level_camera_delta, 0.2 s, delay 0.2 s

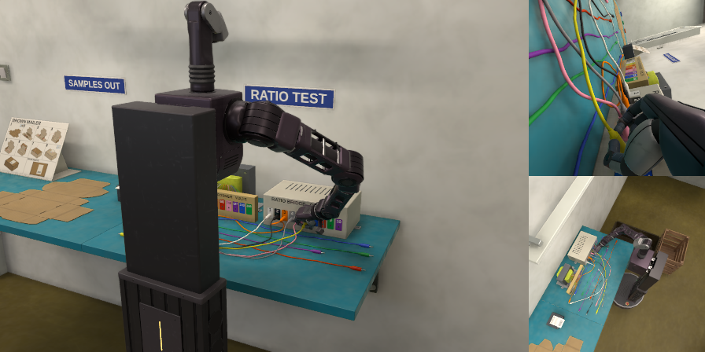R 146 690 1595, 7 81 57, -87 -22 43, 1, tips 14 29 90, 16 49 92, 5 38 53, -9 36 47, -18 35 43. Base. Camera 724, 0 30 95, 100 0 0

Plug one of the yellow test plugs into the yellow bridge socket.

R500495500500500500499t502512494i502488493m500500500r500500500l501499500 B500500500
